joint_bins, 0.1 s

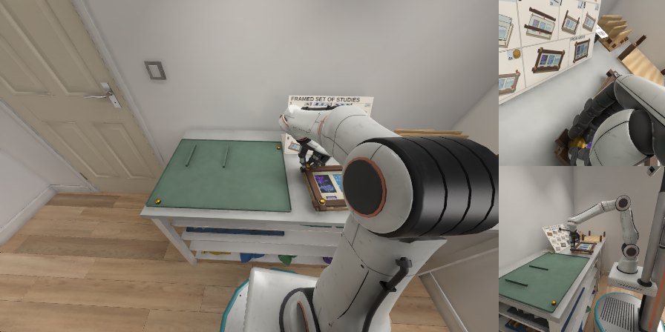R joints -11 9 106 -62 74 77, 607 -23 67, 0 0 -100, 39 -92 0, 10, tips 20 48 176, 33 77 177, 9 82 178, -14 61 79, -31 59 72. Torso joints 340. Base. Camera 22 168 609, 70 10 -71, 15 -99 0

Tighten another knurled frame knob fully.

128 128 128 128 128 128 0 128 128 128 128 129 128 128 129 129 128 128 128 128 128 128 128 128 128 128
